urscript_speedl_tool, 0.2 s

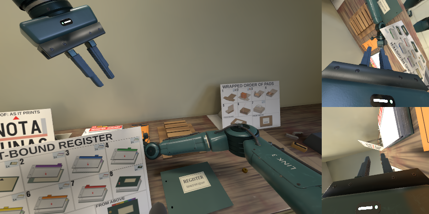R -224 394 324, -95 12 29, 11 99 -3, 31. L -140 79 258, 32 93 17, -55 33 -77, 24. Base. Camera 495, 0 54 84, 100 0 0

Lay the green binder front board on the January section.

speedl(in_tool([0.016, -0.045, -0.200, 0.24, -0.05, 0.11]), a=5) # right
rq_move(97) # right
speedl(in_tool([0.000, 0.000, 0.000, 0.00, 0.00, 0.00]), a=5) # left
rq_move(200) # left
set_base([0.000, 0.000, 0.00])
